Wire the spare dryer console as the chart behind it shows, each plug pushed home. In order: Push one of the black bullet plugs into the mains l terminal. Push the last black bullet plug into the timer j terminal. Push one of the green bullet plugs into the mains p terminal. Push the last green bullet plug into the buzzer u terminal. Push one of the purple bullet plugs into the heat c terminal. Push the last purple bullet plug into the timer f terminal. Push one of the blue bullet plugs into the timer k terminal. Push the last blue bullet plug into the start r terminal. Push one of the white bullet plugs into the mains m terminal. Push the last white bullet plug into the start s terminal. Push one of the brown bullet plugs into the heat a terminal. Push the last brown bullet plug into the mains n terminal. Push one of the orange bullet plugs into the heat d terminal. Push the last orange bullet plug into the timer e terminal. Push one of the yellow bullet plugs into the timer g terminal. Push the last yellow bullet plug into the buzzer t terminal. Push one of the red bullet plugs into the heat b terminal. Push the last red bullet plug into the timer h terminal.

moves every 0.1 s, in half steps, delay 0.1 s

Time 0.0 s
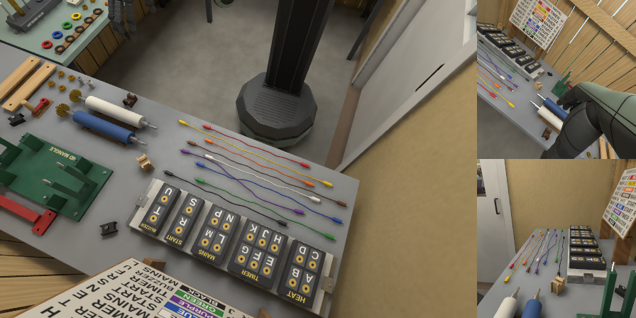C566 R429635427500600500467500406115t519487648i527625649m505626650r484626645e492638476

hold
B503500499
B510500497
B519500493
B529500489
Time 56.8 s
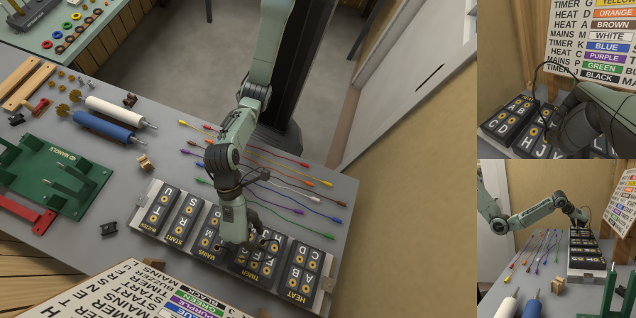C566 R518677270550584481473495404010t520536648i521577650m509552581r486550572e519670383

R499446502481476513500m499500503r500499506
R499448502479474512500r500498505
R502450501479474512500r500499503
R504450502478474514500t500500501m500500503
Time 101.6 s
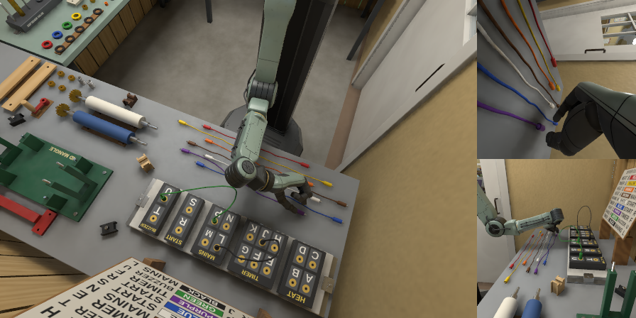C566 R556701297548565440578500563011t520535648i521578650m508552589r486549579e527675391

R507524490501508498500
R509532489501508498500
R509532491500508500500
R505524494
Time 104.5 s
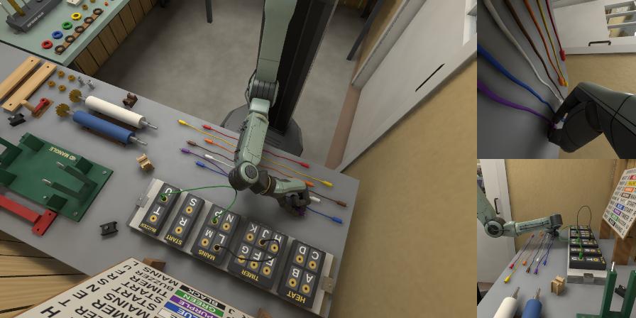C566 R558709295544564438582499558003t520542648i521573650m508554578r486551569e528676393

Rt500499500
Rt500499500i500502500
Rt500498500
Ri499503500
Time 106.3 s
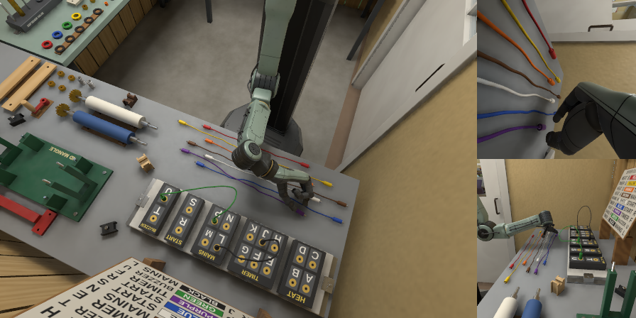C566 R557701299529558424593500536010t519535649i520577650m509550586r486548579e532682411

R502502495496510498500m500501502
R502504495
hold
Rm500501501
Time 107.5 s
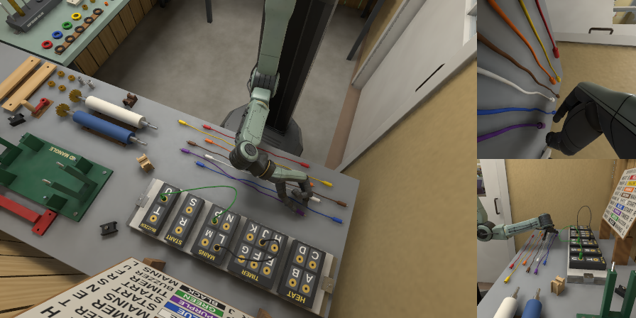C566 R557702297541553426588499548011t519535649i520577650m508552589r486549579e529680403

R492508490497464497500
R496510489497466497500
R500518489498474499500
R508528488499486502500
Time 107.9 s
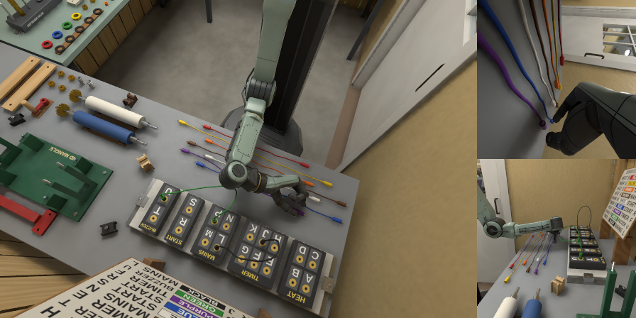C566 R556704296560550438572499569011t519535649i520577650m508552589r486549579e525674389

R509528491499494502500
R503520497
R500510500
hold
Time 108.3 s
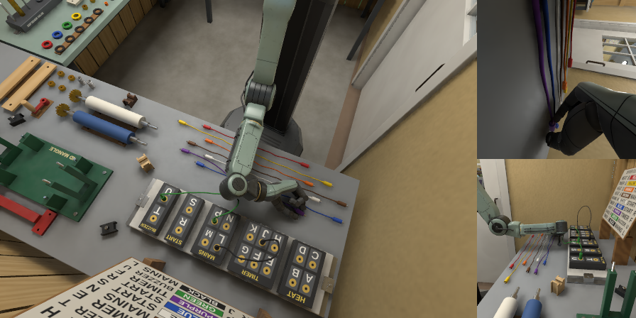C566 R558709294563550440569500573011t519535649i520577650m508552589r486549579e525672387

hold
Rt500504500i500497500
Rt500505500i500495500
Rt500505500i501495500
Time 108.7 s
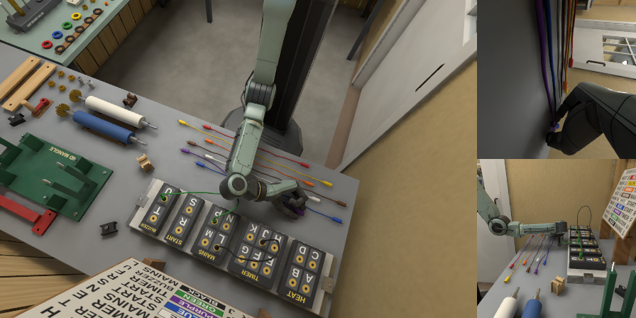C566 R558709294563550440569500573008t519537649i521577651m508552589r486549579e525672387

Rt500505500i501494500
R499502497t500504500i501493500
Rt500504500i501492499
Rt500504500i501491499
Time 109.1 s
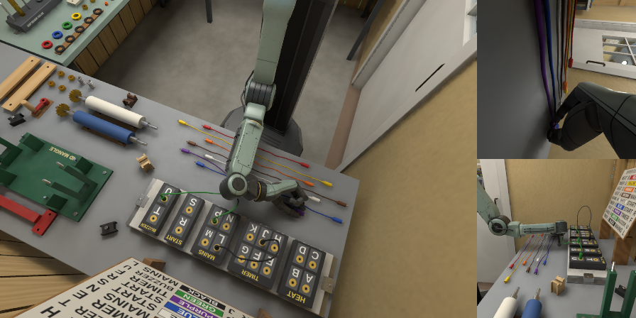C566 R558709294563550440569500573001t520542649i521573651m508552589r486549579e525672387

Rt500502499i501494498
Rt501505498i502490497m500500498r500500498
Rt501506498m501500496r500500496
Rt501507498i502490497
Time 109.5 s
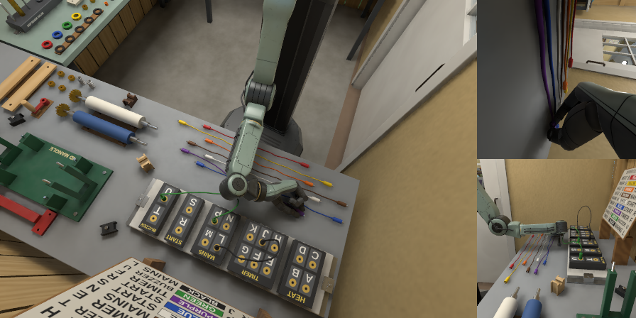C566 R558709294563550440569500573000t520543649i521571651m508552588r486549578e525672387

Rm500500496r500500496
Rt500506498m500500496r500500497
Rm500500496r500500497
Rm500500496r500501497
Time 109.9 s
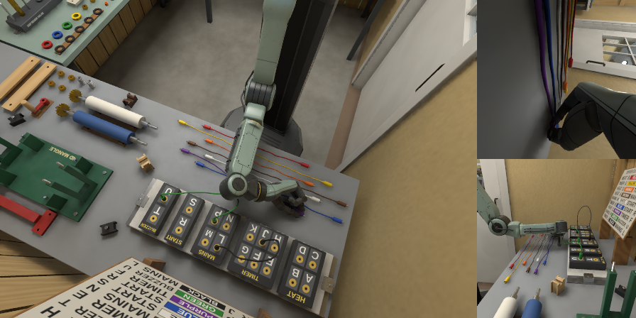C566 R558709294563550440569500573000t520543648i521571651m508552583r486549573e525672387

hold
R498498499m500500497r500501498
R498492499m500501497r500501498
R500482500t500505499i501492498m500501498
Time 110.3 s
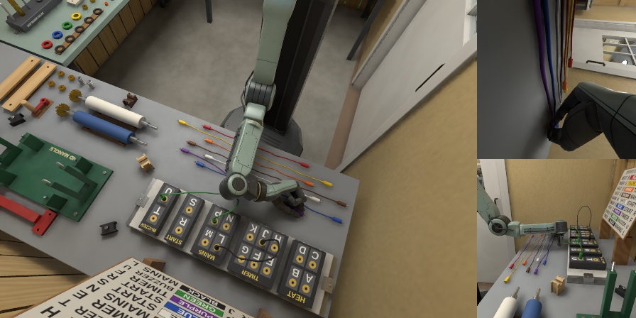C566 R557708294563550440569500572000t520542648i522571651m508553579r486550570e525672387

R502468501500504500500t500504499i500494498m500501501r500501500
R502454501499508502500i500495499m500500502r500500502
R503446499499514506500m500499503
R506442496498522510500r500499502
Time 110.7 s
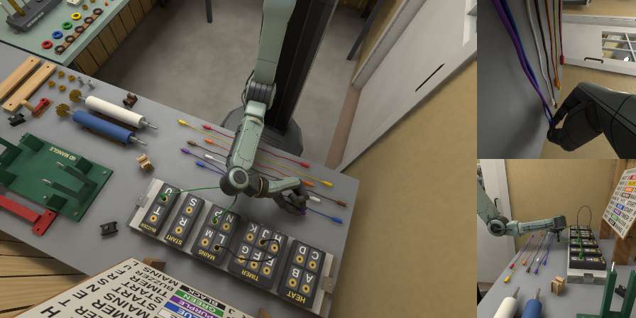C566 R557699294557551436574502568001t520542649i521571651m508553580r486550571e526674390

R512448488497528512500
R519464478497532512500
R524480467496534514500t500506499i501493498
R527492460496534514500t500507498
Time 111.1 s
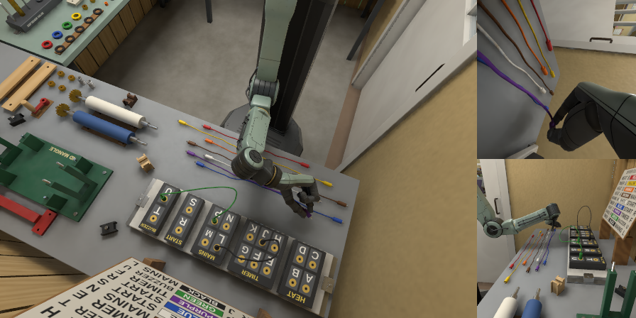C566 R560691289535555424587511548001t520542649i521571651m508552581r486550572e530677396

R530496457496532514500t501507498i501492498m500501499r500501499
R534500463496532514500t501508498m500501498r500501498
R537500471496534514500
R541502477496534514500t500507498m500500498r500500498
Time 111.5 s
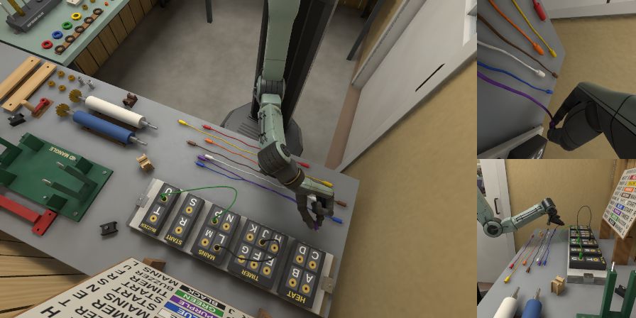C566 R567690280509556417594522525000t520543649i521571651m508553579r486551571e536678397

R542500475496532514500
R540502470498532514500
R531502455498532514500
R522502436495534515500
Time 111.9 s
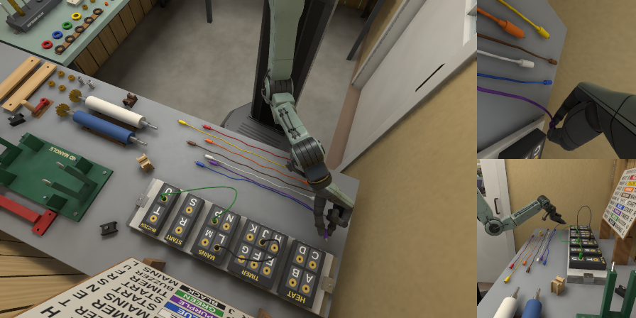C566 R574690272482553417595532500000t520542649i521571651m508553578r486550569e544677396

R515502428495534515500
R511502432498532514500
R508506449498530514500
R505508469497528512500
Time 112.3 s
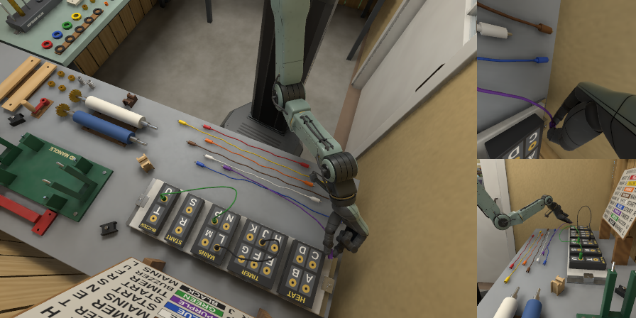C566 R575690258456548424587542476000t520542649i521571651m508553578r486550569e552671385

R501510487498522510500
R496512498499514508500
R497514503
R495512502t500504499i501494498
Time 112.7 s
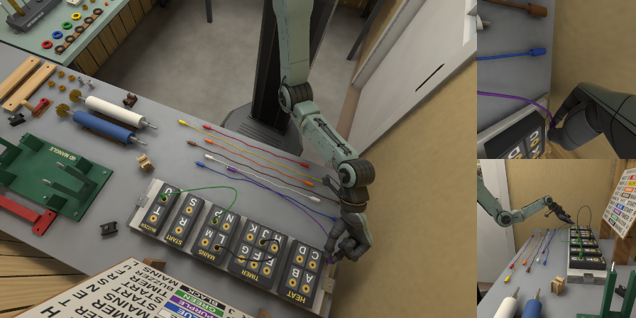C566 R574693257445544429582546465000t520542649i521571651m508553578r486550569e555670384

R495508502500500500500m500500502r500500502
R497504501
Rm500500503r500499503
hold
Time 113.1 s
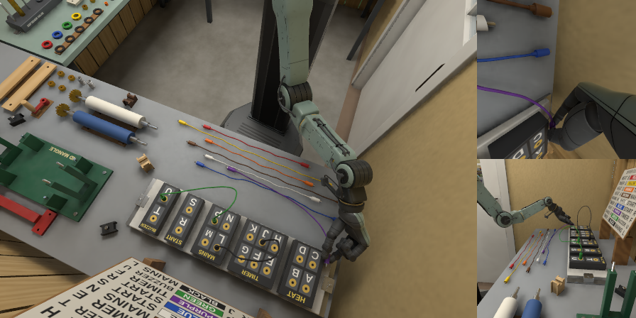C566 R574694257445544429582546465001t520542649i521570651m508553581r486550572e554670384

hold
R500500500502502501500
R499500502503502499500
R499502502503502499500t501504499i501495499m500499501r500500501
R497502501503502499500t501503499i501496499
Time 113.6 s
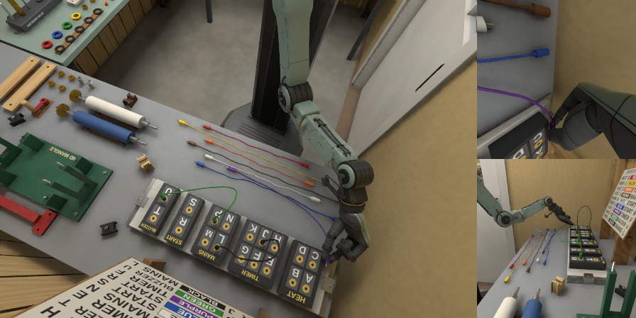C566 R574694258444545430581546465001t520542649i521570651m508553582r486549573e554670384

R498502499504502500500m500500502r500500502
R496504498504502500500m500500502
R497504501503502499500i500496499m500500502r500500502
R497504501503502499500t500503500m500500502
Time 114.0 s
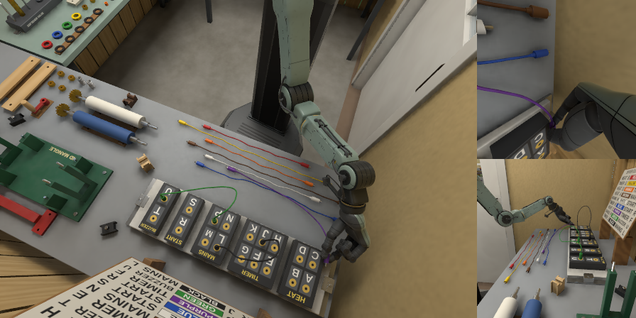C566 R573694258443547432581547465001t520541649i522570651m508553584r486549575e555669383

Rr500499502
Rt501503500m500500502
Rt501503499
hold
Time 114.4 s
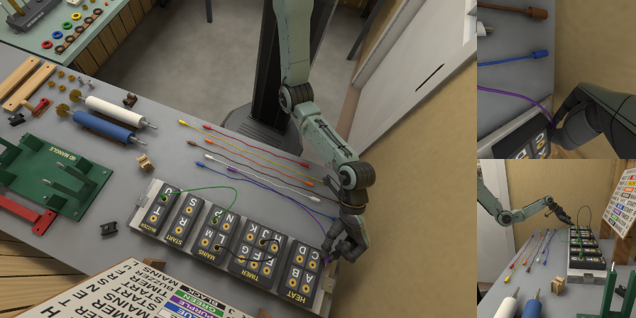C566 R573694258443548433581547465002t519541649i521570651m508552586r486549577e555669382

R498502499
Rt502505499r500500501
R501498498t502511497i501492497m500500499r500501500
R503494497t502516495i502487495m500500497r500501497
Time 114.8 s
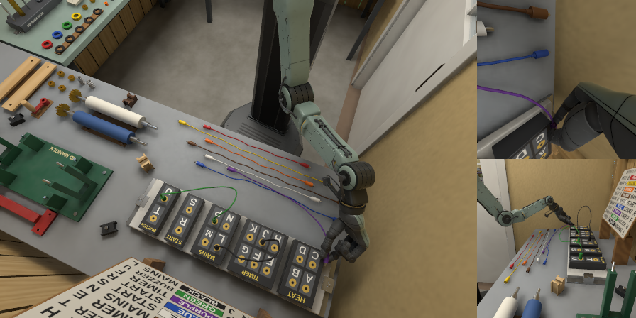C566 R573694258443548433581547465001t519541649i521570651m508552586r486548577e555669382

R506482496502502496500t502516495i502486495m500500496
R509468495503504493500t501510497i501491497m500500496r500500497
R509456495506508487500t501508498i501492498m500500496r500501497
R507450494506512481500m500500496r500501497
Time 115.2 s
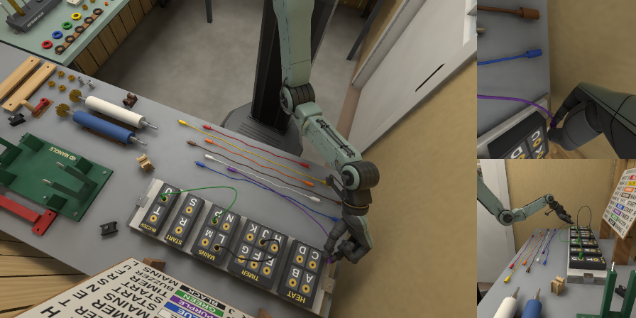C566 R574690257444551436582545464000t520542648i521570651m508553582r486549574e556667379

R501450494510516474500m500500496r500501497
R498454495513518471500m500501497r500501497
R494464495513518471500m500501498r500501497
R490476493511520470500
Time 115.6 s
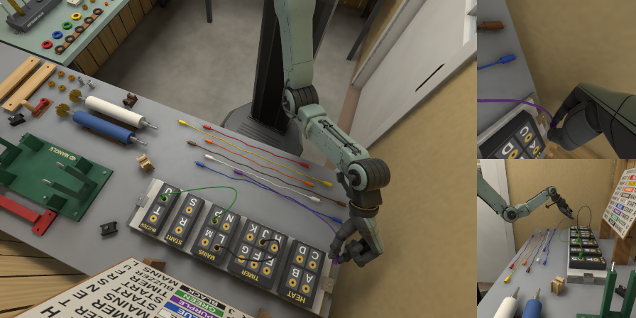C566 R575680257448567447585531457000t519542649i521570651m508553578r486551570e555662371

R488486492511520470500
R484492493513520471500t502508498
R484494493513520471500
R484496493513520471500
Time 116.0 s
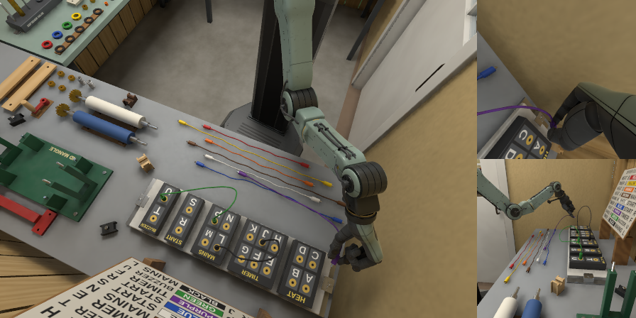C566 R572678256458582461582517446001t520542649i521570651m508554577r486551568e552658366

R484498493513518471500
R482498492512520473500
R482498492512520473500
R484496493513520471500
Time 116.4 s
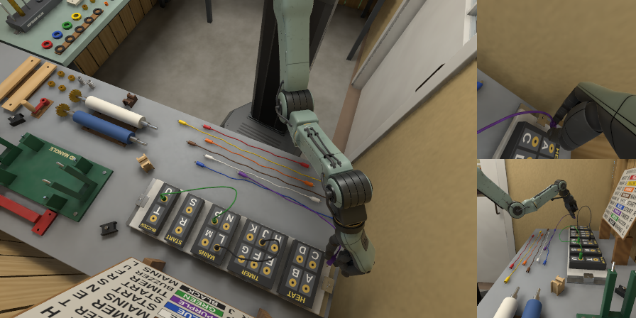C566 R569678255472593476576505435001t520542649i521570651m508554577r486551568e547655362

R484498493513520471500
R482500492512520473500
R482498492512520473500
R481498494515520472500
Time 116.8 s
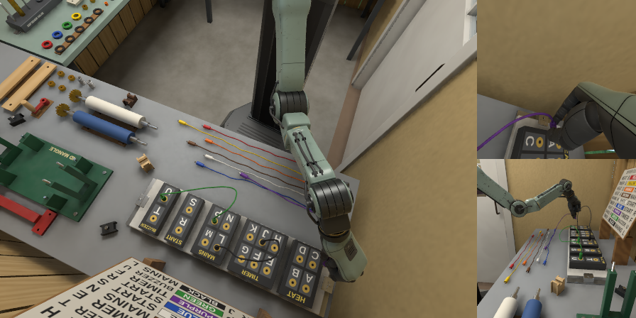C566 R566677253491599489565497424001t520542649i521570651m508554577r486551568e542652359

R481500494515520472500
R481500494513520471500
R481500494514518473500
R481502494514518473500
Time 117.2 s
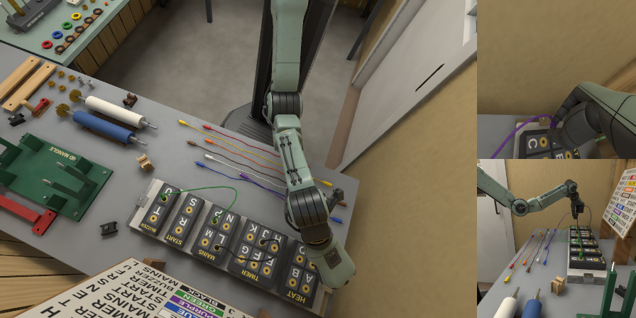C566 R563677252512599500551494414001t520542649i521570651m508554577r486551568e536650357

R483502494515520472500
R485504495515520472500
R485508493515520472500
R488514497515518472500
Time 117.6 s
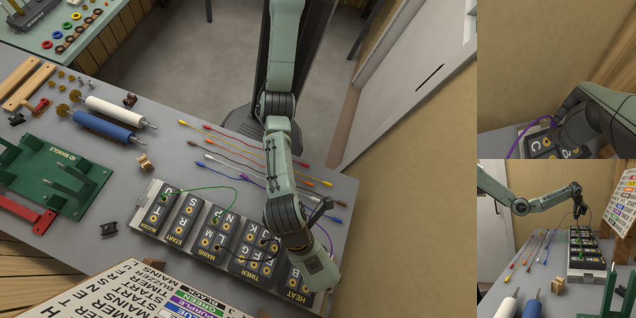C566 R560678251536593509535496406001t520542649i521570651m508554577r486551568e531649356

R492518499514518473500
R494522499513518475500
R496528500512514479500
R496530498508510486500
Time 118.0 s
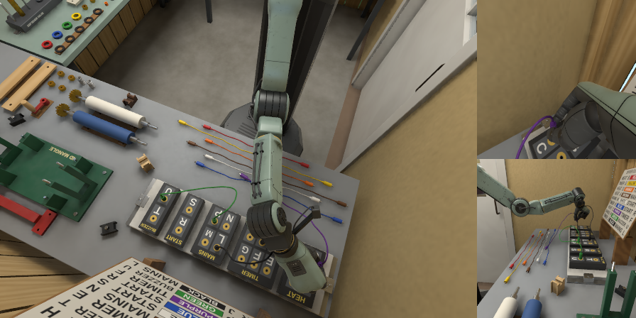C566 R559682251553584512523500403001t520542649i521570651m508554577r486551568e528649357

R500526500505504494500
R500518500
R500510500
hold
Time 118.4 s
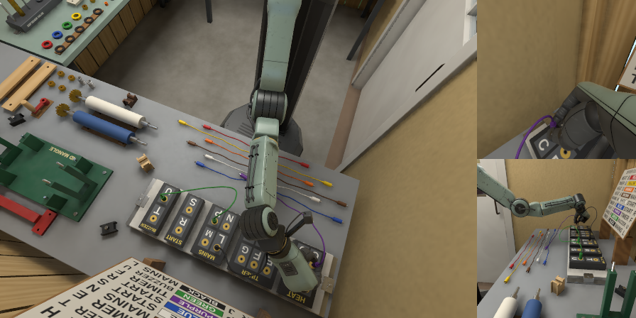C566 R559687251557581514520502402001t520542649i521570651m508554577r486551568e527649357

hold
hold
R502506501501500498500
R501512503
R499512502
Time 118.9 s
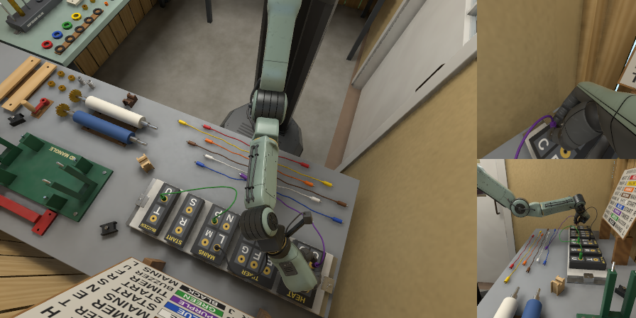C566 R560688251558581514520502402001t520542649i521570651m508554577r486551568e527650357

R500512500
R500512500
R500510500
R500508500503502499500t500509497
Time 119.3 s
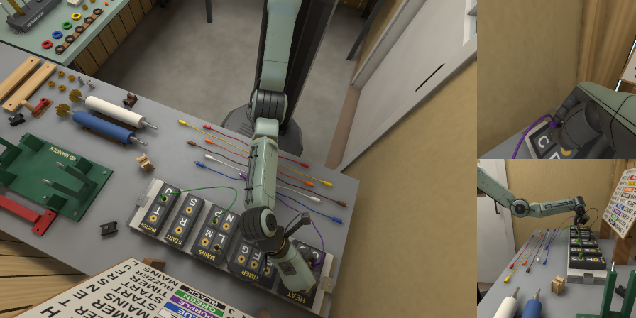C566 R560690251558580514521502402001t521542649i521570651m508554577r486551568e527650357

Rt500511497i501490497m500500499
Rt500513496i502489496
Rt500514496i502487496r500500499
Rt501518494i503482494
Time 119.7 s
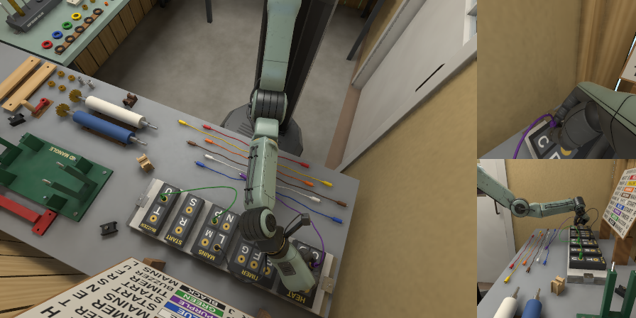C566 R559690251558580514520503402000t521543649i521570651m508554576r486551568e527650357

Rt502528489i505473489m500500501r500500501
R501506503t503532486i506468485m499500500r500500501
R501510503t503533486i506467485
R499514502m500500499r500500499
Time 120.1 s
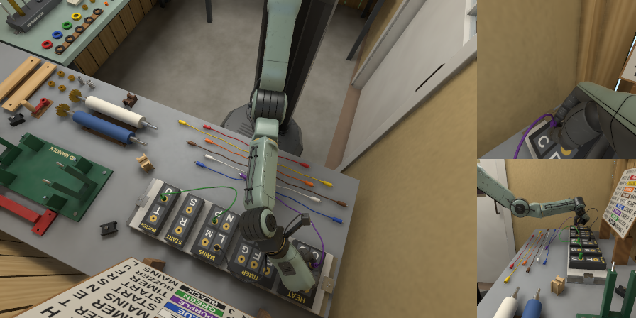C566 R560690251558580514520503402000t520544648i522570651m508554577r486551568e527650357

R499518502
R501520503
R501522503
R501520503
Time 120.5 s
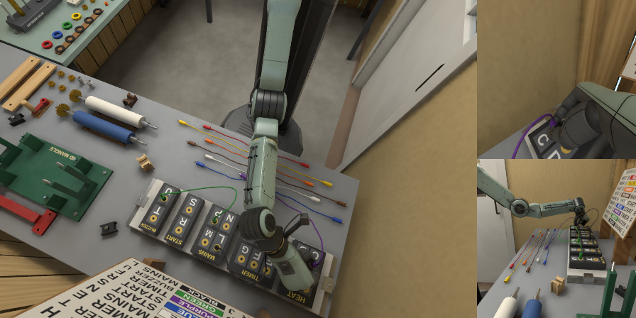C566 R559692251559580514520502402000t520544648i523570651m508554576r486551568e527650357

R501520503
hold
hold
R501516503t501517494i502483494
R501512503t499500500i500499500
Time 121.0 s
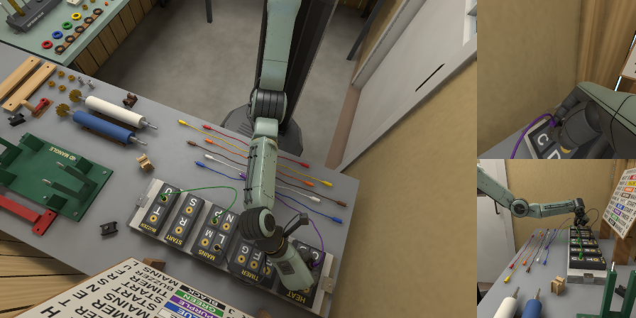C566 R559692251559580513520502402000t521544648i523570651m508554576r486551567e527650357

R502506501500500500500t500499500i500501500
R500498500
R494488499t500500499i500500499
R486474498t500499500i500500499
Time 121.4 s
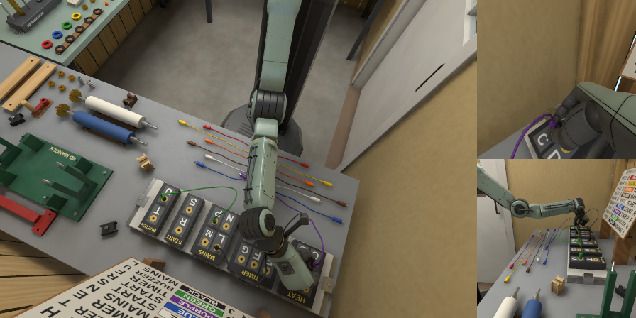C566 R559691251559580514520502402002t521542649i523573651m508554576r486551567e527650358

R476454496499502502500t500496500i499504500m500500501r500500501
R472440494500502504500t499492500i498507499m500499506r500498506
R476434494501502512500t499494500i498506500m500500507r500499506
R485432495502504521500i499503499m500497507r500499506
